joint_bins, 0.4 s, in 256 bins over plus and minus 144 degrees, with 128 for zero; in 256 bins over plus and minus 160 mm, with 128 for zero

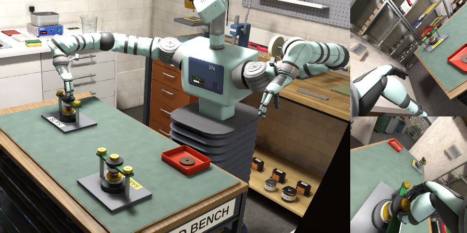R joints 75 76 -58 72 147 -87 -30, 563 -349 136, 0 0 -100, 41 91 0, 33, tips 13 17 104, 20 63 105, 6 62 105. L joints 71 126 -49 111 134 -74 33, 397 459 282, 0 0 -100, -100 0 0, 81, tips 13 10 103, 18 -89 104, 3 -90 105. Torso joints 241. Camera 1547 996 767, -72 -57 -40, -64 76 7

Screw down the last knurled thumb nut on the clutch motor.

128 121 135 118 133 110 123 75 128 130 129 128 129 128 128 126 128 128 128 128 128 128 128 128 255 128 128 128 128 128 128 128 128 128 128
